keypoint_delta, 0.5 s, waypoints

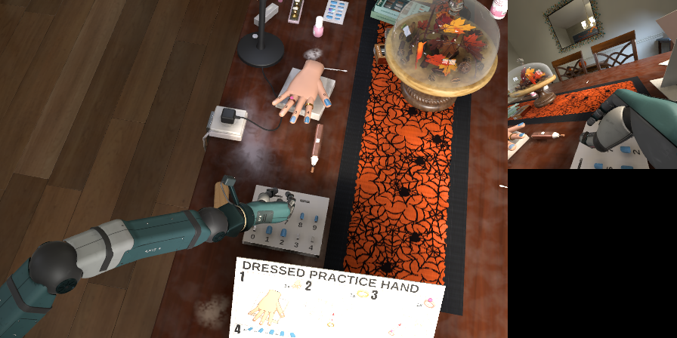R 100 1495 994, 24 50 83, 95 3 -30, 7, tips 15 31 125, 16 63 125, 7 44 74. Base. Camera 1615, 2 81 58, 100 -2 0

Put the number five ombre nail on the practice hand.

R500501501496499500504499498t500500500i500500500m500500500 B478500507
